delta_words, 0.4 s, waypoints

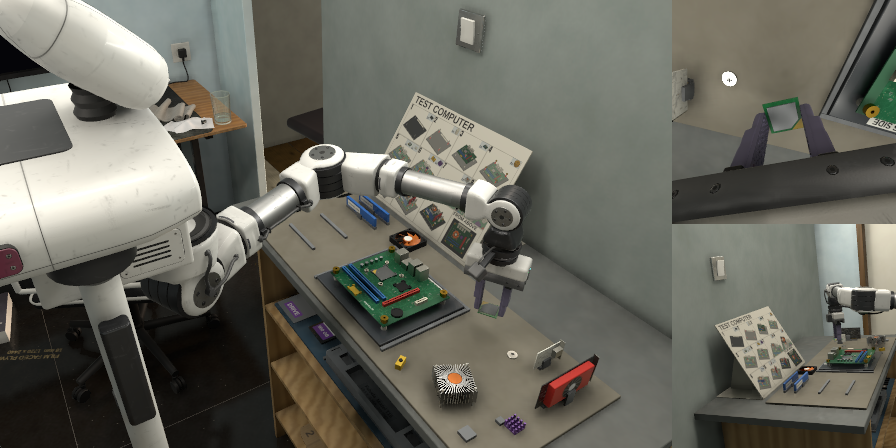R 298 753 854, 0 100 0, -88 0 48, 36. Base. Camera 827, 0 55 84, 100 0 0

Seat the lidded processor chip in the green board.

R left 87 up 23 away 64 ccw 26 close 5 B500500500
